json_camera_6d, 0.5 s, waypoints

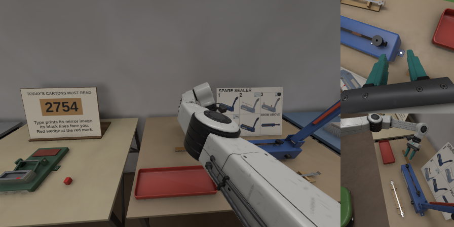R 235 108 549, 35 93 6, -83 34 -44, 40. Base. Camera 511, 0 -84 -54
{"arm": {"position": [0.235, 0.108, 0.549], "rotation": [0.428, -0.105, -0.898, -0.831, 0.344, -0.436], "gripper": 0.040}, "base": [0.000, 0.000, 0.000]}

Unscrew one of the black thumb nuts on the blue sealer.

{"arm": {"position": [0.355, 0.105, 0.536], "rotation": [-0.330, 0.189, -0.925, -0.943, -0.018, 0.333], "gripper": 0.040}, "base": [0.000, 0.001, 0.000]}
